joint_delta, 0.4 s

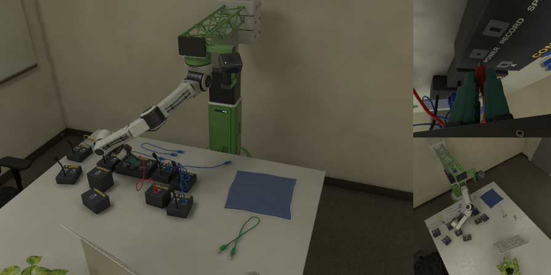R joints 10 83 122 70 -108 -97 162, 629 -256 100, -34 57 -75, -87 -50 1, 12. Torso joints 443. Base. Camera 2146 773 1314, -79 -32 -51, -36 93 -3

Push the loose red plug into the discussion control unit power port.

R508483504476509500509488 B500500500
